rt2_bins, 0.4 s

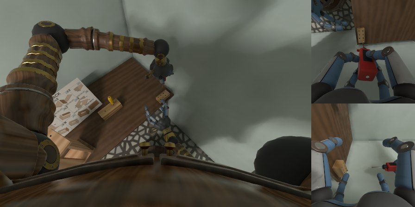R 482 15 167, 89 45 0, 32 -63 71, 160, tips 0 -92 179, 88 0 179, 0 88 179, -88 0 179. L 623 -29 365, 17 -7 -98, 8 100 -5, 31, tips 0 25 176, 15 -12 173, -21 -25 176, -34 13 179. Base. Camera 97 1 1077, 42 1 -91, 2 -100 0

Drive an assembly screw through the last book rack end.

0 128 128 128 128 128 128 70 128 132 128 122 128 128 128 121 128 134 128 128 153 89 66 136 141 132 234 128 128 128 128 128 128 128 128 128 128 128 128 128 128 128
